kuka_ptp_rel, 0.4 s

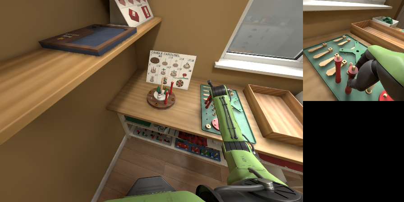R joints 26 35 85 -85 85, 591 -494 110, 41 3 -91, 7 -100 0, 4, tips 15 32 125, 16 58 127, 7 43 68, -10 41 59. Torso joints 668. Base. Camera 129 -8 642, 68 -6 -73, -9 -100 0

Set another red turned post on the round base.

PTP_REL {A1 3.87, A2 -3.08, A3 7.77, A4 -7.86, A5 -6.68}
GRIP(0.0)
SET_thumb({thumb_x 0.5, thumb_y -1.0, thumb_z 0.0})
SET_middle({middle_x 0.0, middle_y 1.1, middle_z -1.4})
